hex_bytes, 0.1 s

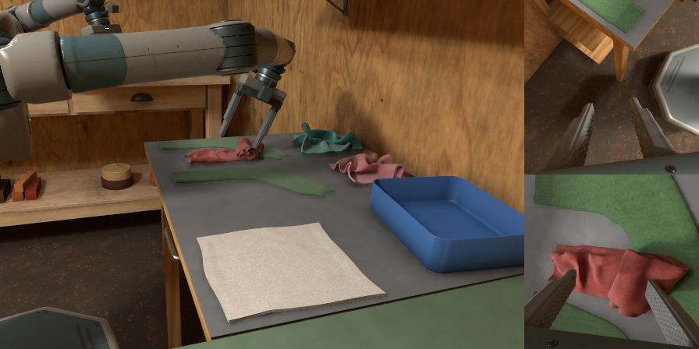R -51 349 1213, -39 91 -13, 86 42 29, 97. L -448 233 1442, 31 94 -15, -42 0 -91, 48. Base. Camera 1203, 1 35 94, 100 -3 0

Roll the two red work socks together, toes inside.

8077CA8057F67FE7FC3D18008008008008008009F5800800800
